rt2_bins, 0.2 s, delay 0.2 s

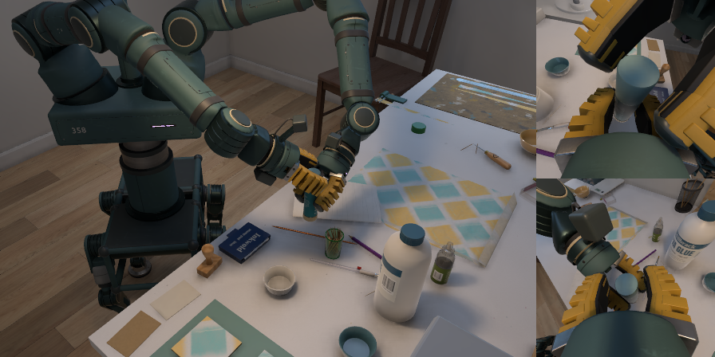R 528 428 208, -7 81 -58, 100 9 0, 47. L 529 424 148, 60 -60 -53, -71 -71 0, 25. Camera 1222 278 731, -80 7 -60, 9 100 -1

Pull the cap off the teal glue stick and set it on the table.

0 128 128 128 128 128 128 233 128 128 128 128 128 128 237
